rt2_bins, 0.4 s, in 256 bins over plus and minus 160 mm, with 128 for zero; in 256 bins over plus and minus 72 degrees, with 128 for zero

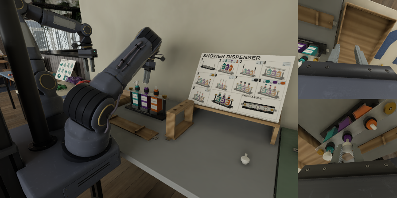R 574 22 208, -15 9 -98, -50 -87 0, 26. L 372 298 279, 0 0 -100, -19 98 0, 38. Base. Camera -163 -608 444, 72 60 -35, 63 -77 -2

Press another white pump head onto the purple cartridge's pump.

0 128 128 127 128 128 128 218 128 128 128 128 128 128 167 128 128 128
